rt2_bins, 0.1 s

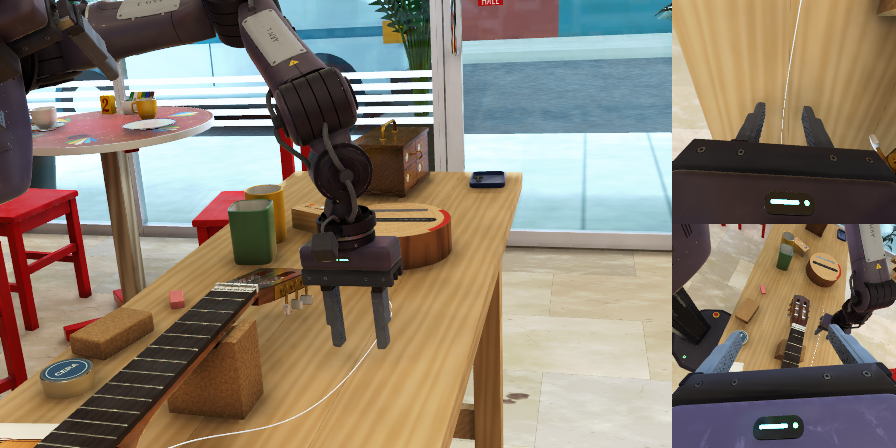R 393 -101 365, -12 75 -65, 85 42 33, 110. L 584 140 30, 6 1 -100, -100 -7 -6, 46. Camera 976 -691 463, -43 85 -30, 90 43 -7

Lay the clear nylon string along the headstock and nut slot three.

0 128 128 128 128 128 128 0 129 128 124 128 131 129 158
